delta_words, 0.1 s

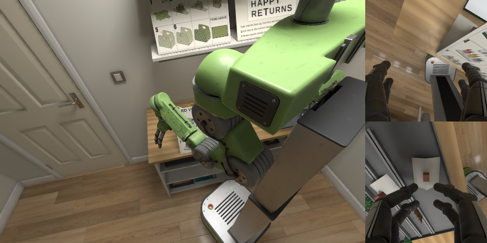R 788 842 836, -9 100 3, -21 1 -98, 28, tips 19 -22 146, 18 22 146, -18 22 147, -18 -21 147. L -144 713 560, 0 100 0, 80 0 60, 126, tips 18 74 147, 18 -74 147, -18 -74 147, -18 74 147. Base. Camera 932, -7 73 68, 100 10 0

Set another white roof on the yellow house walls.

R right 2 near 2 tipnear 1 ccw 1 open 1t500499500i500500500m500500500r500500500 L right 0 B500500500
